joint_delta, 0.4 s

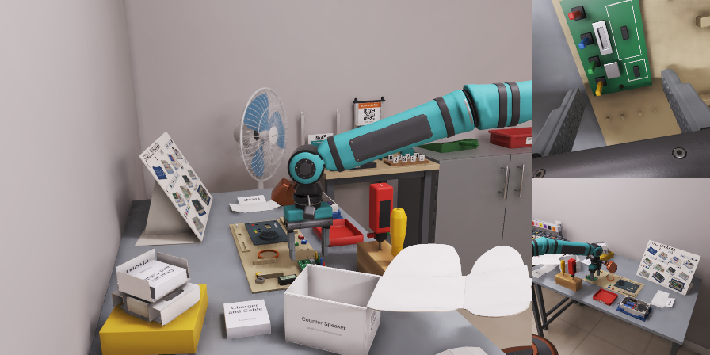R joints 25 6 104 0 71 69, 642 -265 41, 0 0 -100, 100 -7 0, 72. Camera 998 720 515, -24 -94 -26, -96 26 -4

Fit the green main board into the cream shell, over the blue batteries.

R498501512496481503460
